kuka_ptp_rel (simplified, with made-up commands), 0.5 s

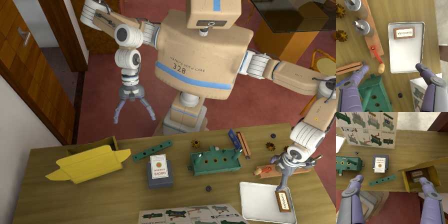R joints 133 25 -102 103 -68 16 -126, 457 -122 360, 41 23 -88, 50 -87 0, 126, tips 0 -74 146, 0 74 147. L joints 132 58 -141 96 -75 13 -43, 371 503 174, 3 10 -99, 96 28 5, 109, tips 0 63 146, 0 -62 147. Torso joints 536. Base. Camera 823 130 1047, -54 -17 -82, -37 93 5

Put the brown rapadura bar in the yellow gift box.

R: PTP_REL {A1 0.21, A2 0.02, A3 0.08, A4 -0.09, A5 -0.12, A6 0.23, A7 -0.06}
L: PTP_REL {A1 -23.99, A2 -13.63, A3 2.61, A4 -33.21, A5 1.75, A6 -1.33, A7 -11.91}
L: GRIP(109.0)
SET_torso({t1 -1.5})
